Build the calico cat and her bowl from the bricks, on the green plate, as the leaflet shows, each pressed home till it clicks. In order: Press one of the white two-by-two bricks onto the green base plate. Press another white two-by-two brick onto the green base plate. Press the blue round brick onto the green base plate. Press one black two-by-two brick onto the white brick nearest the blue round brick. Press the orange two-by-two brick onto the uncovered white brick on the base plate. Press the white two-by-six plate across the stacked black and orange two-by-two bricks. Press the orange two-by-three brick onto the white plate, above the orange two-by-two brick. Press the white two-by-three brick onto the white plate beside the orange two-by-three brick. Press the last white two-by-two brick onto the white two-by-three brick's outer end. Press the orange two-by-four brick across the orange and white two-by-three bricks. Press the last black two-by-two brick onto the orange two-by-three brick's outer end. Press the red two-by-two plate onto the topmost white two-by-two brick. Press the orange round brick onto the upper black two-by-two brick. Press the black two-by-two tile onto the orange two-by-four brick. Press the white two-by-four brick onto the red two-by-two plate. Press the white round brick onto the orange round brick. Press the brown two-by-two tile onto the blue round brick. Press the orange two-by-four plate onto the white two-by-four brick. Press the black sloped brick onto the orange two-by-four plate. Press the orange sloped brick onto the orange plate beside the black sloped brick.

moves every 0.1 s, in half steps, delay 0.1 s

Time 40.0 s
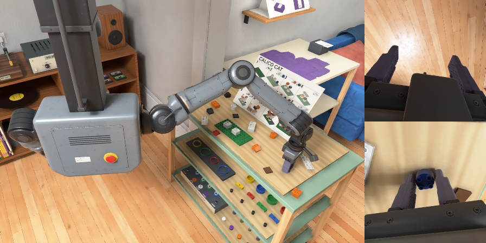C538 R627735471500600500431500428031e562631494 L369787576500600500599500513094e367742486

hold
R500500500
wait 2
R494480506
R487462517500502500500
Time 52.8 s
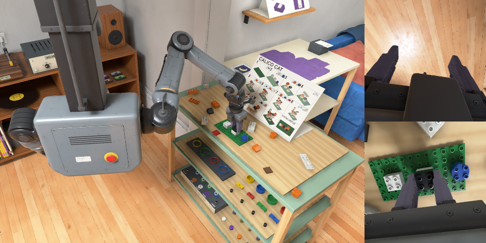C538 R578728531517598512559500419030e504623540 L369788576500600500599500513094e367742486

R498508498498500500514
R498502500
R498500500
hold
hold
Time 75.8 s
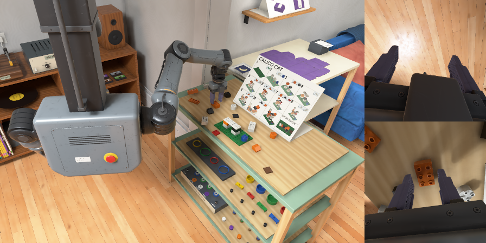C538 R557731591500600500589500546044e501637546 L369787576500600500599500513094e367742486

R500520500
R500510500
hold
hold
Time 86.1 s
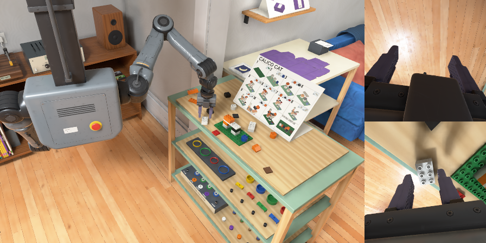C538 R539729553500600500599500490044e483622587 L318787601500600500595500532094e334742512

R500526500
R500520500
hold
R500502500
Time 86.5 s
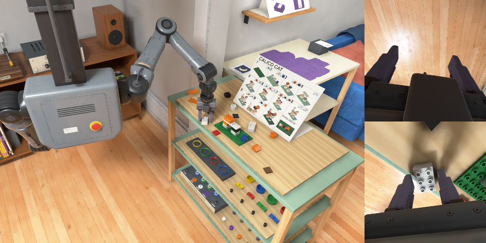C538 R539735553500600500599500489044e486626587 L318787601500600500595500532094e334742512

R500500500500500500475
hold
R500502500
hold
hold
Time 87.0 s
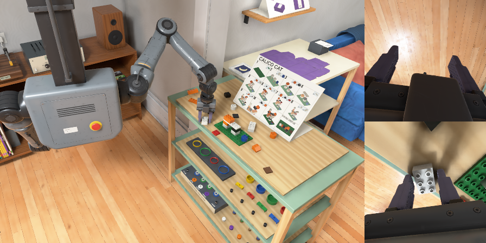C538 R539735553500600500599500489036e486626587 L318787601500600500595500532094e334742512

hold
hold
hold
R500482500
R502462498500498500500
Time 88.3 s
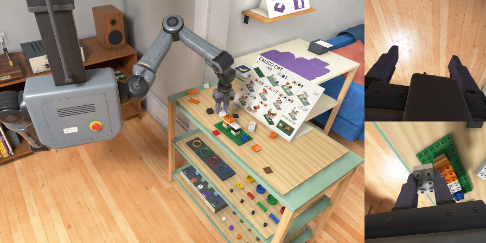C538 R560712542500600500595500531030e496619578 L318787601500600500595500532094e334742512

R573508457500458498500e565516455
R558516466500466500500e551502452
R535518480500480500500e532502468
R517518491500490498500e515506489
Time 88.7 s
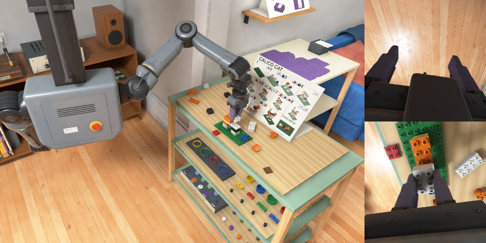C538 R575714533499600500582500557030e511622567 L318787601500600500595500532094e334742512

R506512498
hold
hold
hold
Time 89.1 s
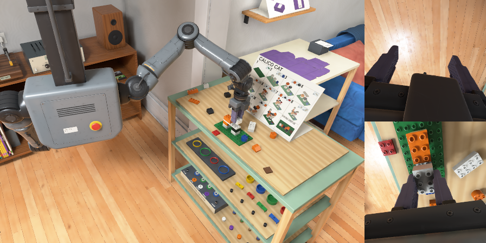C538 R576716532500600500580500559030e513623566 L318787601500600500595500532094e334742512

R500508500
R500518500
R498522500
R498520500
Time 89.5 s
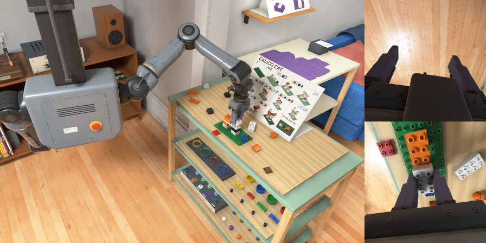C538 R576719532500600500581500559030e514624566 L318787601500600500595500532094e334742512

R498514500
R500508500
R500506500
R498508500
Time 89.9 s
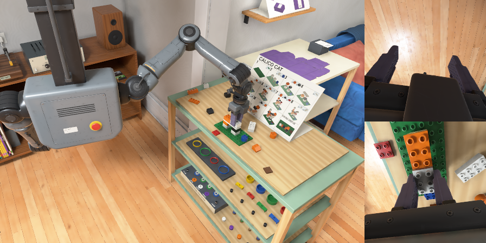C538 R576722532500600500581500559030e514625566 L318787601500600500595500532094e334742512

R498508500
R496512500
R494516500
R494520498
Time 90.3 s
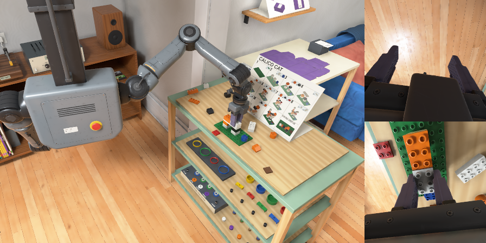C538 R576722532501600500581499559030e514625567 L318788601500600500595500532094e334742512

R492522499
R492522499
R492524499500500502500
hold
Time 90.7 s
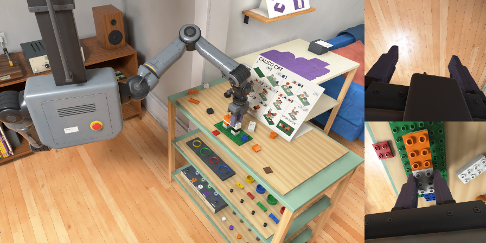C538 R576723532500600500581500559030e514626567 L319788601500600500595500532094e334742512

hold
R496512500500500500514
R498502500
R500500500
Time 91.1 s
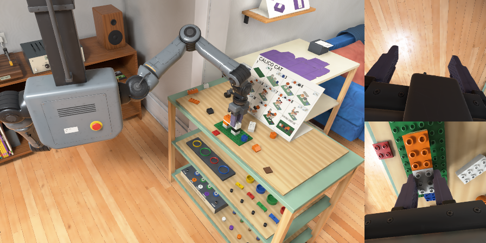C538 R576723532500600500581500559030e515626567 L318788601500600500595500532094e334742512

R500498500
hold
hold
hold
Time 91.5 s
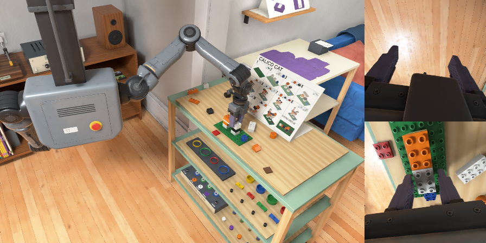C538 R576722532500600500581500559044e515626567 L318787601500600500595500532094e334742512

hold
R498482504500504500500
R497462512500510500500
R494454530500528500500
R489460547498544500500
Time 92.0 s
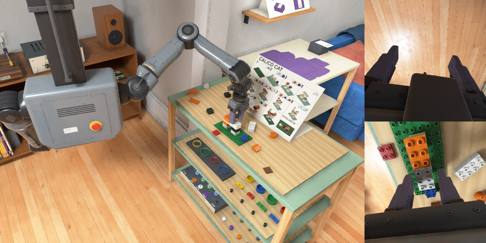C538 R575717534500600500584500554044e513623567 L318787601500600500595500532094e334742512

R486468557498554498500
R482476561498558498500
R482484563498560500500
R484488563498560500500
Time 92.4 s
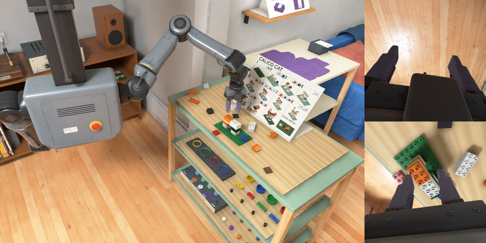C538 R572710547501600498599500515044e504616570 L318787601500600500595500532094e334742512

R484490563498560500500e472472496
R484492563498560500500
R484494563498560500500
R484496563498560502500
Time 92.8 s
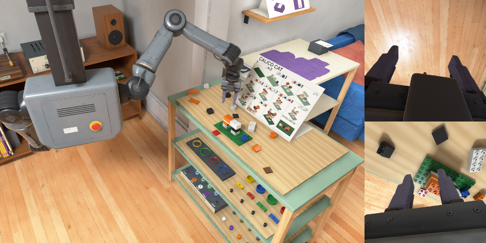C538 R568708561499600496595500469044e497611570 L318787601500600500595500532094e334742512

R484496563498560502500
R484498563498560500500
R484500561498558500500
R484500563498558502500
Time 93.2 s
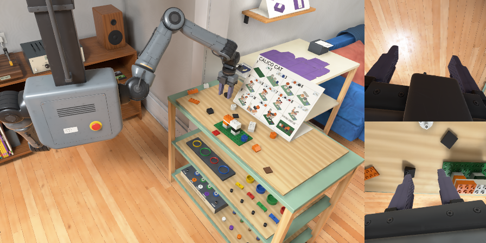C538 R564708575496600496571500430044e495607568 L318787601500600500595500532094e334742512

R484502563500560502500
R484504563500560502500
R484504561498560502500
R484504563500560502500
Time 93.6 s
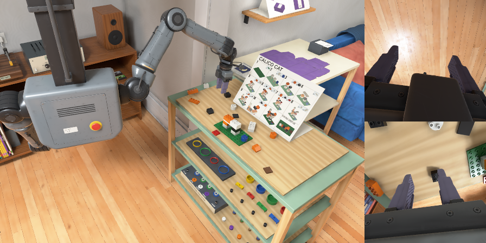C538 R561708590493600497533500405044e496606565 L318787601500600500595500532094e334742512

R482506563500560502500
R484508561500560502500
R484508563500560502500
R484508563502560502500
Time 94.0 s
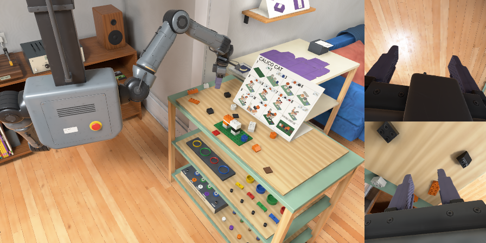C538 R557710604491600501486500401044e499606563 L318787601500600500595500532094e334742512

R484510563502560502500
R482510563502560502500
R482512561502558502500
R484514563502558502500
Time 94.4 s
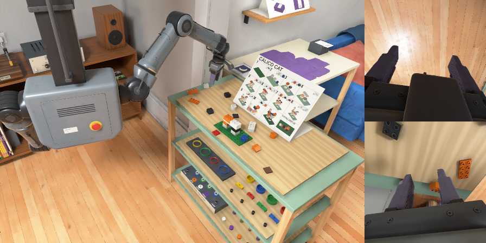C538 R553712618491599506443500418044e503608562 L318787601500600500595500532094e334742512

R484516563502560502500
R484518563502560502500e500522524
R484522561502560502500e494524532
R484526561502558500500
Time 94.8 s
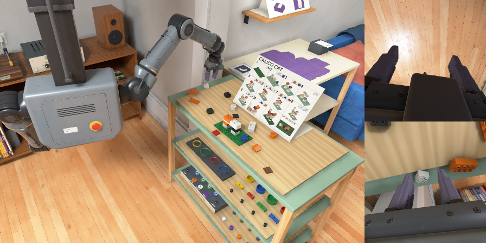C538 R549716632493599511413500451044e504613566 L318787601500600500595500532094e334742512

R486528553502550500500e494526528
R489528543502540500500e494526526
R494528526502526500500
R497524514502514500500
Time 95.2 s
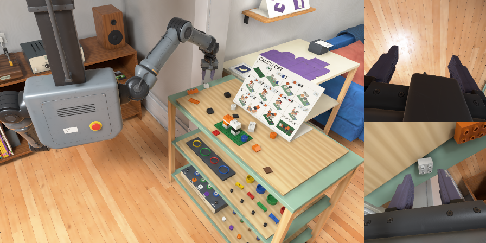C538 R546722643498599514401500485044e503619572 L318787601500600500595500532094e334742512

R498516506
R500504502500502500500
R500500500
hold
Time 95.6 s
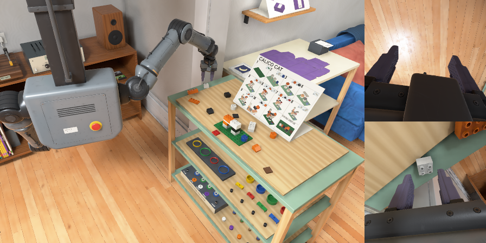C538 R546725644498599514401500489044e503621574 L318787601500600500595500532094e334742512

R500500500502500498500
R500504502507502489500
R498512504511504481500
R496522504513506479500
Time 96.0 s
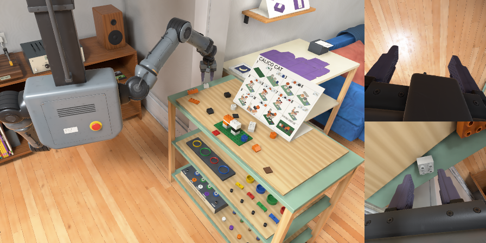C538 R546725644504598518401506491044e502620574 L318787601500600500595500532094e334742512

R496530504511506483500
R500534502505504490500
R502530500
R502524500
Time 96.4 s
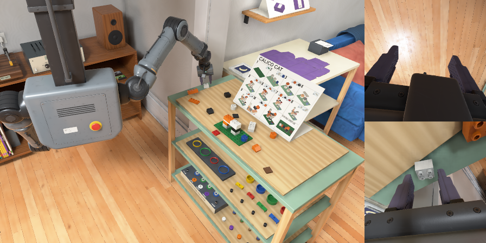C538 R546732645515596523402517495044e498619576 L318787601500600500595500532094e334742512

R500516502
R500510500
hold
hold
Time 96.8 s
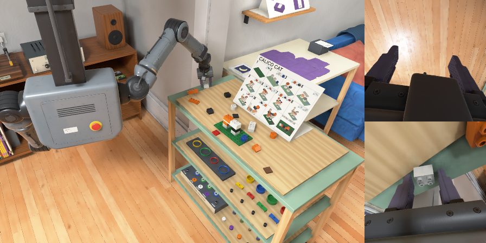C538 R546735645515596523402517495044e499621578 L318787601500600500595500532094e334742512

R500500500502500500475
hold
hold
hold
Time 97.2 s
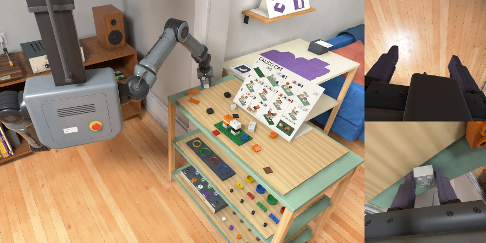C538 R546735645515596524402517495032e499621577 L318787601500600500595500532094e334742512

hold
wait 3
R500480496
R503458490500502500500
R510440471500508502500
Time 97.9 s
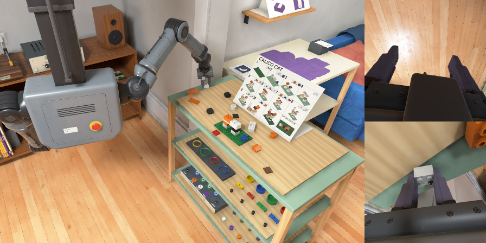C538 R546734645515596524402517495030e499620577 L318787601500600500595500532094e334742512

R516430445502514504500
R523434420506518504500e488436443
R528446404506522504500e480440447
R529458394506526504500e477448453
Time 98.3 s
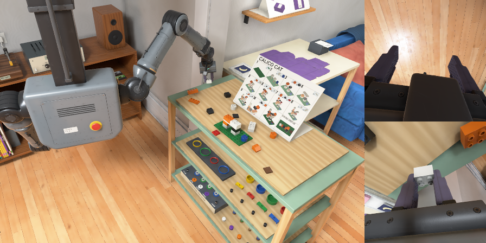C538 R549719633516595526401515505030e497608566 L318788601500600500595500532094e334742512

R531466392506526504500e472458466
R531474390508526503500e469470480
R532478388508526503500e469480492
R532482388508526503500e476488500
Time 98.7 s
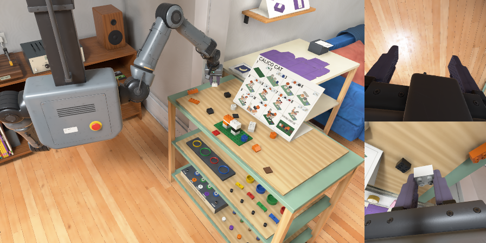C538 R556711609519594528404511525030e491598558 L318787601500600500595500532094e334742512

R532486388508528503500e486496503
R532490388508528501500e500498496
R532492388508526499500e510502497
R532496386508526499500e518508501
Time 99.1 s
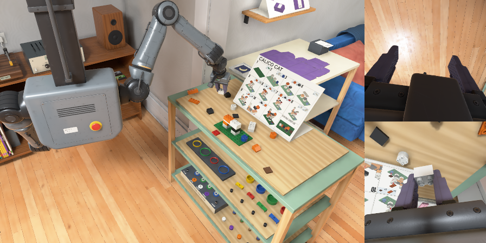C538 R564708584523593530411507546030e488596558 L318787601500600500595500532094e334742512

R532500386508528499500e530512496
R532502388508528499500e537514489
R532504388508526499500e545520489
R532508386510526497500e556532494
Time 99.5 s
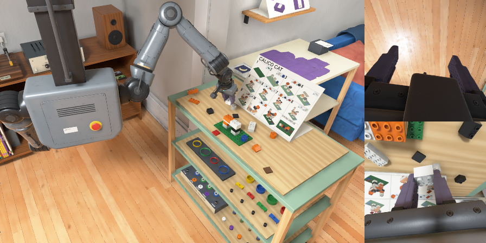C538 R571707559530590531423504564030e494598556 L318787601500600500595500532094e334742512

R531512390508526497500e562542496
R526516406506522498500e560542494
R521518424506518498500e554540492
R513520453504512498500e540536497
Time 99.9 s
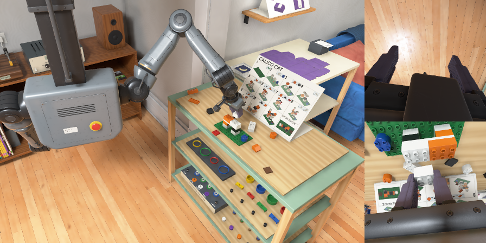C538 R578710535537588530437500577030e507606555 L318787601500600500595500532094e334742512

R506520478e524528502
R503512492
hold
hold
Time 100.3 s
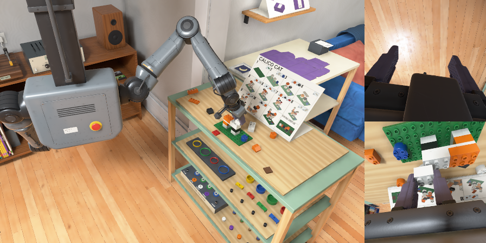C538 R580713528539587529441500581030e513612555 L318787601500600500595500532094e334742512

R500506502
R498512502500502500500
R498512500e506510506
R498510500500500500500e509516509
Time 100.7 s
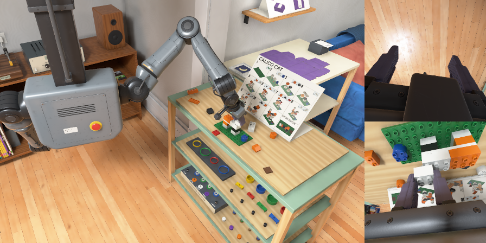C538 R580715528540587529441500581030e513613555 L318787601500600500595500532094e334742512

R498512500e511522511
R496514500e509520511
R496512500e506512506
hold
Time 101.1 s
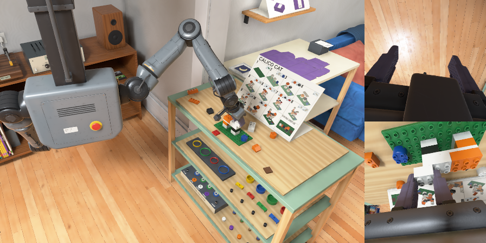C538 R579716528540587529441500581030e515616557 L318787601500600500595500532094e334742512

hold
R498506500500500500514
R498500500
hold
hold
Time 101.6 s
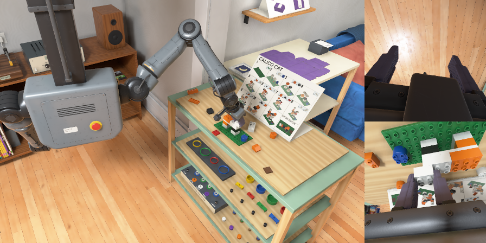C538 R579716528540587529441500581033e515616558 L318788601500600500595500532094e334742512

hold
hold
hold
hold
R498480502500498502500
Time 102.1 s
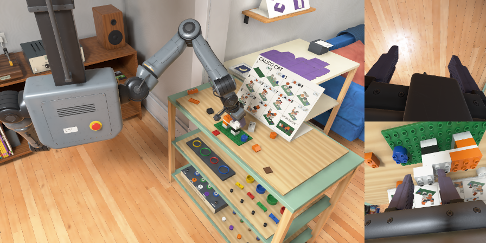C538 R579716528540587529441500581044e515616558 L318787601500600500595500532094e334742512

R494458506500494502500
R482444523498478506500
R467440540497460510500e465456486
R457450551495448512500e467456482
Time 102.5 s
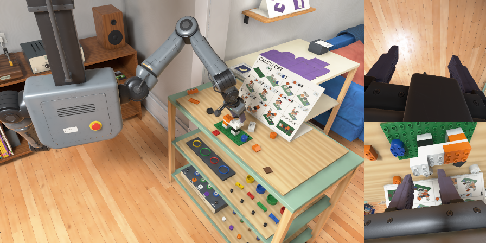C538 R577708530535588532435499576044e511613558 L318787601500600500595500532094e334742512

R452466557495442514500e473466486
R452478561493440515500e475474490
R452484563491440515500e478482501
R452490565489442513500e478484501
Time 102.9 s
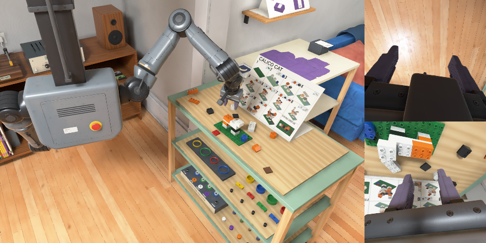C538 R567700543511592538410494542044e504605555 L318788601500600500595500532094e334742512

R454496565489442513500e479490509
R456500565487442511500e482502523
R456502565487442509500e477498522
R456504567484442507500e476502526
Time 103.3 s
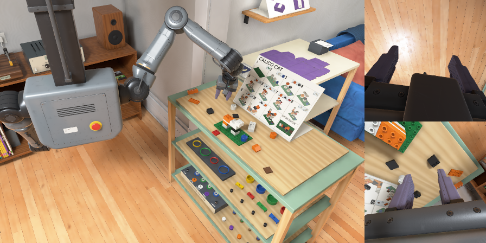C538 R557698557487595528401487499044e500603558 L318787601500600500595500532094e334742512

R459506569484442505500
R461510569484442503500e473512540
R463512569484444503500e472510534
R463512571484444501500e467520544
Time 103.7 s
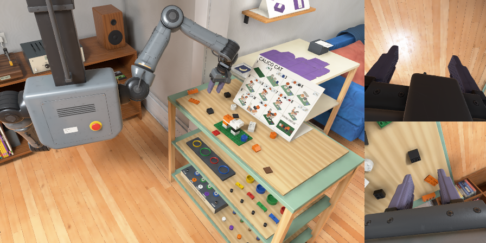C538 R547700572475597507412480457044e493604566 L318787601500600500595500532094e334742512

R465514571484444499500e460530555
R465518573484444497500e454534557
R467520572486444495500
R467524572485444493500
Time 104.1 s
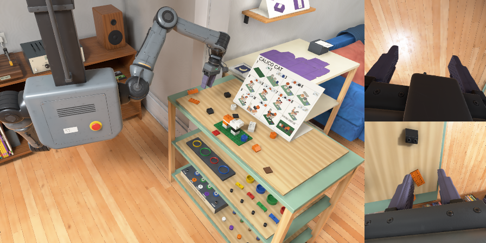C538 R539703588478596483437473427044e485610577 L318787601500600500595500532094e334742512

R467526574487444491500
R469528574487444489500
R471532574489444489500
R473540576491446489500
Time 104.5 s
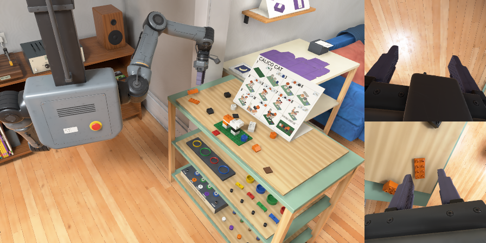C538 R532709605496594466472466410044e471621589 L318787601500600500595500532094e334742512

R475546576491448487500
R478550564493454488500
R483552549497466490500
R492544529500480494500
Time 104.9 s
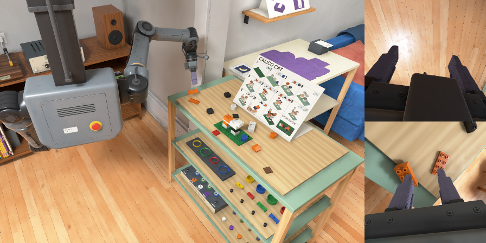C538 R526719621518591462506461408044e457635597 L318787601500600500595500532094e334742512

R497530512500490498500
R502514504
hold
R500500500
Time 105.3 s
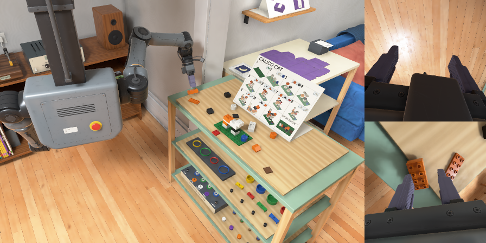C538 R525726625525590464514460409044e453641599 L318787601500600500595500532094e334742512

hold
R500502500
R500514500500498502500
R498526502502496502500
R498532502502498502500
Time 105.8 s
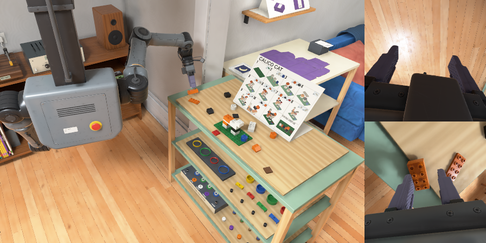C538 R525727625524590464514460409044e453642599 L318787601500600500595500532094e334742512

R498534500
R500528498
R500520498
R500510498
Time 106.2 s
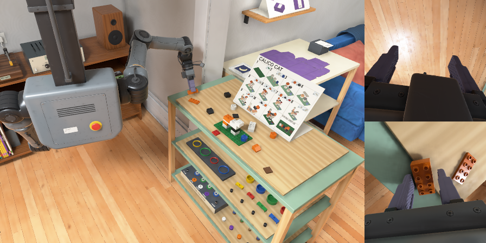C538 R524734625524591465515461409044e453646600 L318787601500600500595500532094e334742512

hold
R500500500
R500500500500500500475
hold
R500502500
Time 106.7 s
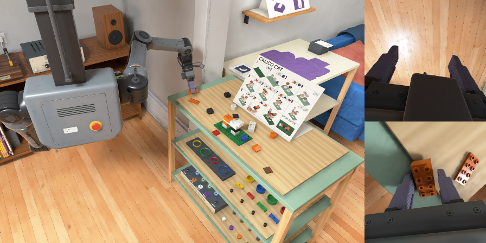C538 R524736625524591465515461409044e453647600 L318787601500600500595500532094e334742512

hold
hold
hold
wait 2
R502482498
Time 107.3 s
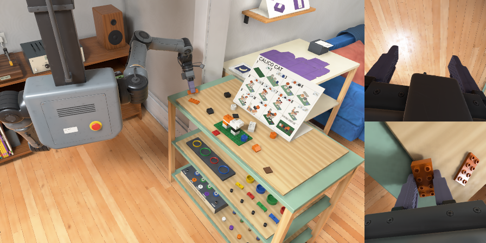C538 R524736625524591465515461409030e453647600 L318787601500600500595500532094e334742512

R504460494500502500500
R511438481502508502500
R521426462504514504500
R532428440506522506500
